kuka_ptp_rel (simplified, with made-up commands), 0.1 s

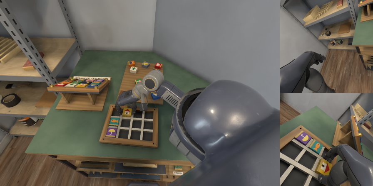R joints 92 43 -87 114 64 -77 -27, 394 -248 39, -1 1 -100, 75 66 0, 38, tips 16 19 124, 24 72 126, 7 72 125, -10 43 56, -22 42 51. L joints 88 63 -55 126 69 -99 20, 373 341 204, 0 0 -100, -100 0 0, 96, tips 15 12 123, 21 -106 124, 4 -106 125, -13 -107 122, -28 -104 102. Torso joints 582. Base. Head -43 49. Camera 89 -53 590, 48 -45 -75, -68 -73 0

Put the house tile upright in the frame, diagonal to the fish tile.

R: PTP_REL {A1 -0.11, A2 0.10, A3 0.17, A4 0.10, A5 0.09, A6 -0.12, A7 0.14}
R: GRIP(36.8)
R: SET_thumb({thumb_x 0.0, thumb_y -4.1, thumb_z 0.0})
R: SET_index({index_x -0.1, index_y 3.0, index_z 0.0})
R: SET_middle({middle_x 0.0, middle_y 2.0, middle_z 0.0})
